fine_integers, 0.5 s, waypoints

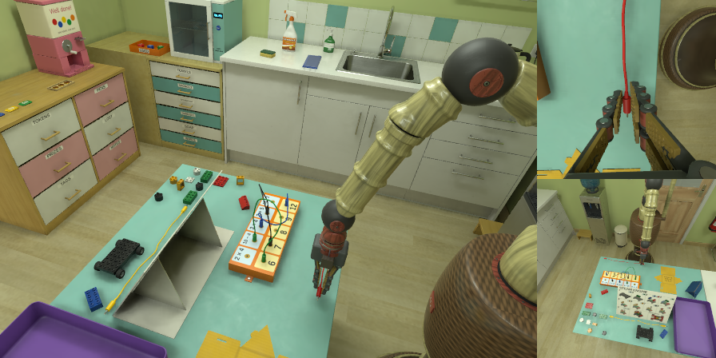R 508 53 57, 0 -1 -100, -100 -8 0, 12. Base. Camera 486 689 887, 25 -76 -60, -93 -36 6
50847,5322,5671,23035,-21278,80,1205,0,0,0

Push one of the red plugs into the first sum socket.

61417,8826,11086,21000,-16831,6462,23,-10,-1,0
